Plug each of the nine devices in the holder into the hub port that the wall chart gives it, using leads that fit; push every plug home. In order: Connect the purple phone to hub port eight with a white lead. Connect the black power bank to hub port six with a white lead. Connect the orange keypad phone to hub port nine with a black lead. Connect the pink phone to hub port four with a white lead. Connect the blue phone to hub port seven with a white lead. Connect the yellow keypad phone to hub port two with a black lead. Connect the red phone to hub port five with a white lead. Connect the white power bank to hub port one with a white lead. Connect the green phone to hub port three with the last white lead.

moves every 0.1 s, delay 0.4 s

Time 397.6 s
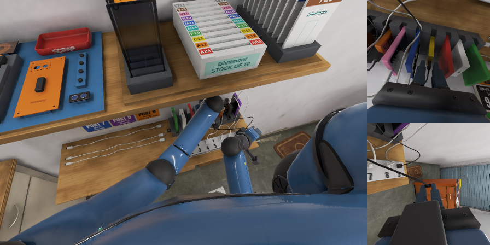C558 R583662336570551551546414522015e552646228 L521669372487587547404501473020e481629280

R485500501509515509500 L450492468487528516500
R485500501509516510500 L446497471490530516500
R485500501510516511500 L445500473494531518500
R485500501510516511500 L444502474497532519500
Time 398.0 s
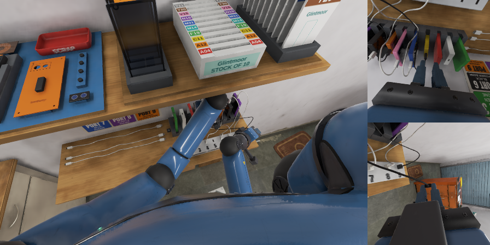C558 R581662336571552548552416514015e553647232 L515656362486590542401490488020e477633277

R485500501511516512500 L444504475496530522500
R483501502512517513500 L443505475494529525500
R482501502513517514500 L442506476490527526500
R481501503514517515500 L440508477487524528500
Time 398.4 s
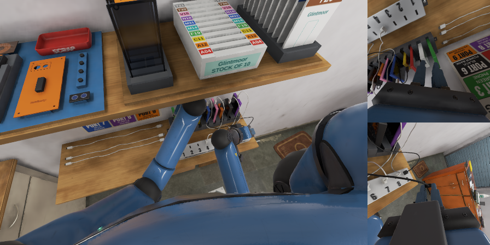C558 R575662337573556539565425487015e554650241 L492655349481590539412467535020e465643265

R480501504515518516500 L440510478484522527500
R479501504516518516500 L441512479481520526500
R478501504517518517500 L441513479478518524500
R478500504518518518500 L442514478476515521500
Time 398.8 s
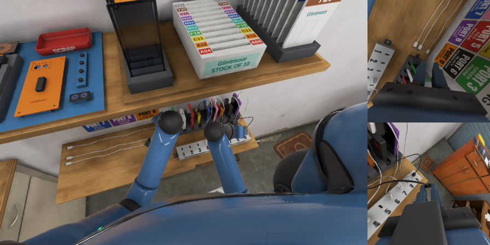C558 R567662338570564532571445456015e552651250 L467657338467585540452448571020e454649252

R478500504518517518500 L443514479475514517500
R479500504517516516500 L447513481475513514500
R482500504515514514500 L455511485482513512500
R486500504512511512500 L465508489489513510500
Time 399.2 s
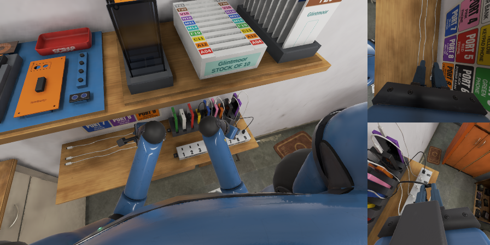C558 R557663340561573531564478426015e551652255 L441662329447580529494463593020e448651243

R491500502508508508500 L476505492493509507500
R495499501505505504500 L485503495497506504500
R498500501502502502500 L493502498499503502500
R500500500
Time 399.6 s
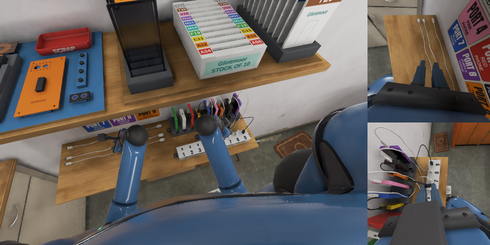C558 R549663341551578536546511412015e551652255 L420668321436575517519494598020e445652236

hold
hold
hold
hold
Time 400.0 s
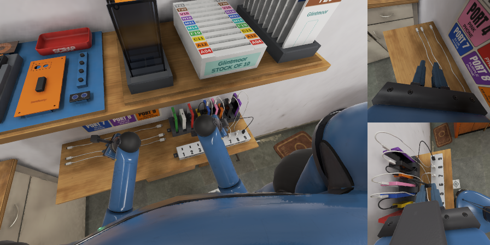C558 R546663342549579538539519410015e551652256 L414669320433572518526500596020e444652234

hold
R499500500
L499500500
hold
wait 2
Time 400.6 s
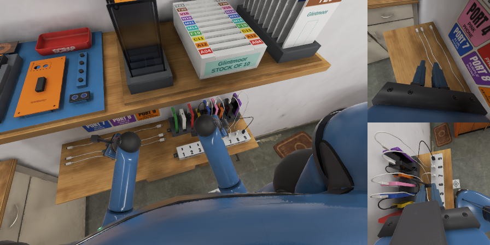C558 R547663342549579538539519410015e551652256 L414669320433572518526500597020e444652234

B501504500
B502513500
B503526500
L496501499 B504538500
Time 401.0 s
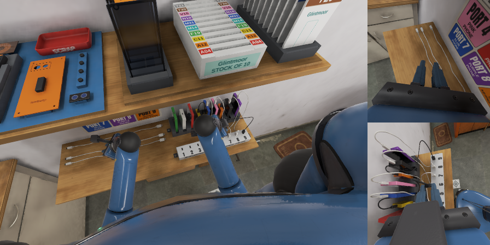C558 R546663342549579538539519410015e551652256 L414669320433572518526500597020e444652234

R493498498 B506547500
B507551500
B506550500
B506546500
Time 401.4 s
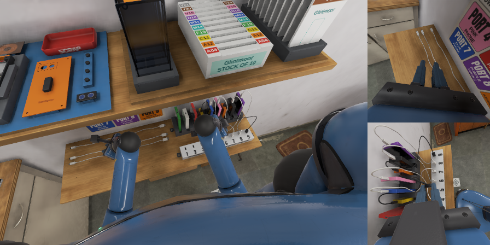C558 R545663342548579538539519410015e548652255 L413669320433572518526500597020e442652233

B505538500
B503526500
B501513500
hold
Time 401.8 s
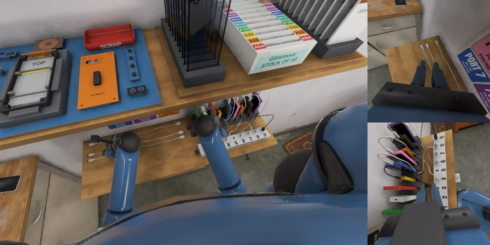C558 R547663342549578538539519410015e553652256 L415669320434573518526500597020e446652234

hold
hold
hold
hold
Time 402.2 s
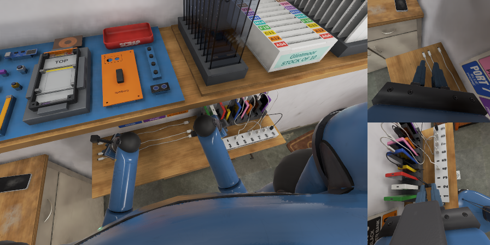C558 R547663342549578538539519410015e552652256 L414669320434572518526500596020e446652234

hold
R499503499498501500500
R501508499496503500500
R502517499494504500500
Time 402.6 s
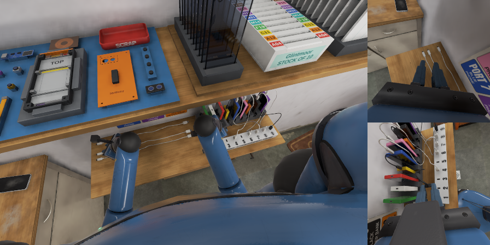C558 R546663342548579538539519410015e550652255 L414669320433572518526500597020e444652233

R501525498493504501500
R500528498493504501500
R499528498493504500500
R499528497493504500500
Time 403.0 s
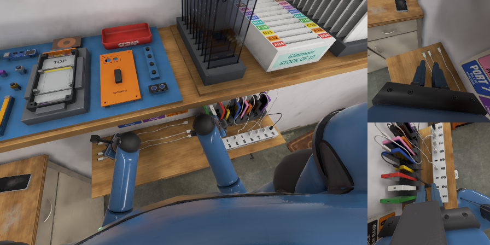C558 R546667342550581532536514408015e550652258 L414669320433572518526500597020e444652234

R500528497493504500500
R500527498495503500500
R500524499
R500518500
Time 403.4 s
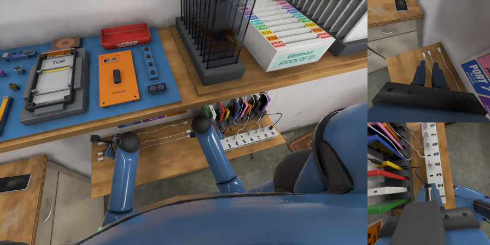C558 R546680340551584519530504405015e549652259 L414669320433572518526500597020e445652234

R500511500
hold
hold
R500500500
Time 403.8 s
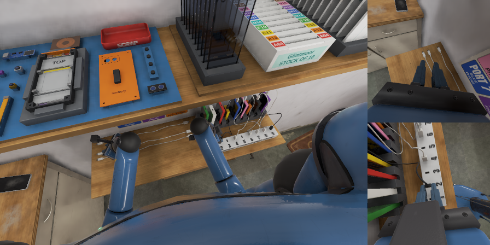C558 R546691340552584514527499404015e549652260 L414669320433572518526500597020e444652233

hold
hold
hold
hold
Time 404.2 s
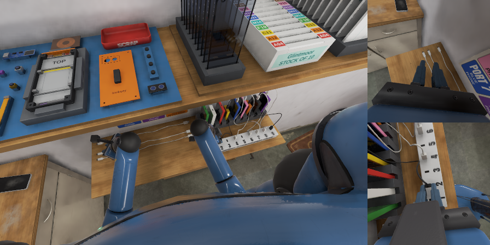C558 R546692340552584514527499404015e549652260 L414669320433572518526500597020e444652234

R501499500
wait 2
R500500500
hold
R500501500
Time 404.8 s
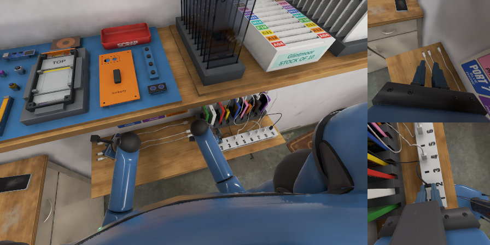C558 R547692340552584514527499404015e549652259 L414669320433572518526500597020e444652234

R500504500501500499500
R501506500
R500506500
R500507500
R500507500
R501507500
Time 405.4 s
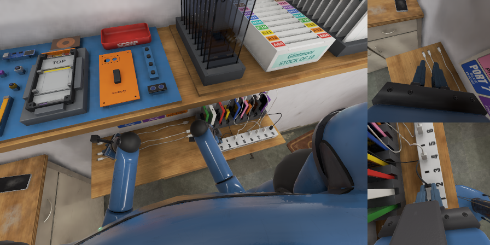C558 R547694340553584515527500404015e549652259 L414669320433572518526500597020e444652234

R501509500
R501511500
R502512500
R502509500
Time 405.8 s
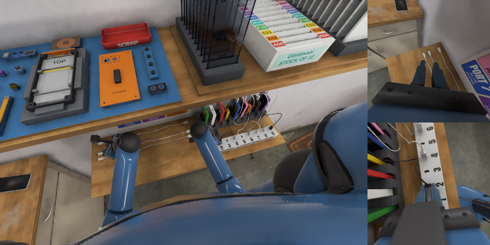C558 R547696341553583515527500404015e549652259 L414669320433572518526500597020e444652234

hold
hold
R501506500
R501503500498500502511
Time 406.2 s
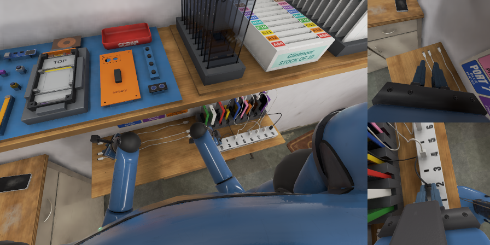C558 R547697341554583516527501404015e549652260 L414669320433572518526500597020e445652234

R500501500
R500500500
R500500500500500501500
hold
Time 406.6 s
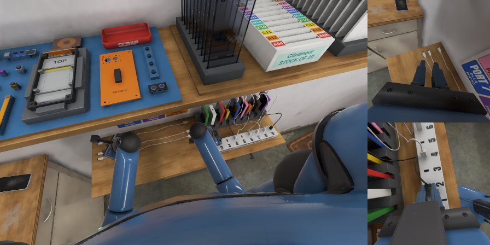C558 R547697341554583515527500404015e549652259 L414669320433572518526500597020e444652234

hold
R500499500
R498495499
R496490498
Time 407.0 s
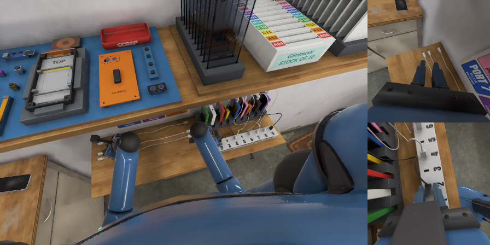C558 R547697340553584515527500404026e549652259 L414669320433572518526500597020e444652234

R493482497 L499501500
R490474497501500500500 L498501499500499501500
R486467496505497501500 L495503499500497502500
R484463494508491502500 L492506499500495502500
